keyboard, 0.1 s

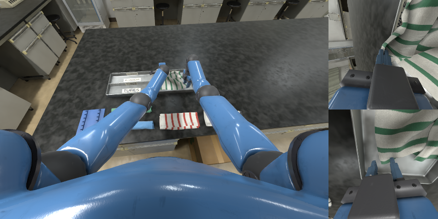R 183 677 631, 0 100 2, -38 -2 92, 38. L -20 624 755, -7 59 80, 5 81 -59, 2. Base. Head 0 60. Camera 1489, 0 87 50, 100 0 0

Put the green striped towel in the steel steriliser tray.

R> f3 L> f6 s1 k1 x2
